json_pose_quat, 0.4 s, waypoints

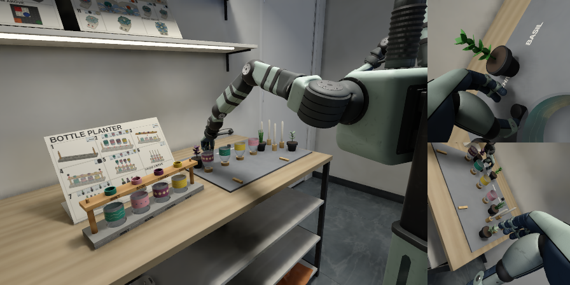R 389 -236 1132, 1 0 -100, 64 76 1, 81, tips 13 -10 103, 18 89 104, 3 90 105, -11 90 102. L 638 376 854, -1 3 -100, -98 -20 0, 37, tips 13 -15 105, 20 -64 106, 5 -64 105, -8 -34 55. Base. Camera -389 629 1218, 93 -25 -28, -28 -96 -5
{"right": {"position": [0.389, -0.236, 1.132], "rotation": [0.003, 0.343, 0.939, 0.002], "gripper": 0.081, "thumb": [0.013, -0.010, 0.103], "index": [0.018, 0.089, 0.104], "middle": [0.003, 0.090, 0.105], "ring": [-0.011, 0.090, 0.102]}, "left": {"position": [0.638, 0.376, 0.854], "rotation": [0.011, -0.774, 0.632, 0.014], "gripper": 0.037, "thumb": [0.013, -0.015, 0.105], "index": [0.020, -0.064, 0.106], "middle": [0.005, -0.064, 0.105], "ring": [-0.008, -0.034, 0.055]}, "base": [0.000, 0.000, 0.000]}

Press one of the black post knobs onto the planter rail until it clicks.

{"right": {"position": [0.388, -0.235, 1.132], "rotation": [0.003, 0.346, 0.938, 0.001]}, "left": {"position": [0.637, 0.377, 0.831], "rotation": [0.011, -0.778, 0.627, 0.014], "gripper": 0.022, "thumb": [0.013, -0.021, 0.105], "index": [0.020, -0.055, 0.106], "middle": [0.005, -0.056, 0.105], "ring": [-0.008, -0.033, 0.055]}, "base": [0.000, 0.000, 0.001]}
